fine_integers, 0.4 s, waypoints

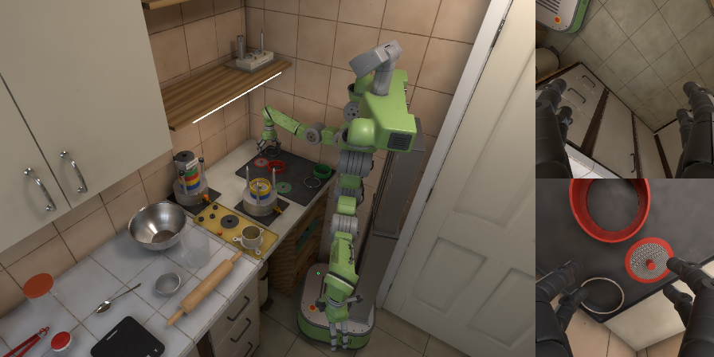R 555 -399 95, 0 0 -100, 83 55 0, 95, tips 19 -55 146, 18 55 147, -18 55 146, -18 -55 146. L 80 637 184, 0 0 -100, -45 89 0, 126, tips 18 74 147, 18 -74 147, -18 -74 147, -18 74 147. Base. Camera 146 1193 1221, 20 -75 -63, -97 -25 0
55497,-39865,9487,-14807,-27663,34,9464,1879,-5536,14628,1842,5529,14660,-1842,5543,14648,-1842,-5503,14638,8011,63696,18351,7328,-30500,-9,12610,1842,7401,14657,1842,-7407,14654,-1842,-7407,14654,-1842,7408,14653,0,0,0

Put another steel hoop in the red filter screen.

55524,-44436,8617,-15837,-27100,57,9486,1880,-5544,14624,1842,5563,14656,-1842,5578,14644,-1842,-5537,14634,7753,63785,18314,7328,-30510,-1,12610,1842,7401,14657,1842,-7408,14653,-1842,-7408,14653,-1842,7409,14653,37,-12,-1
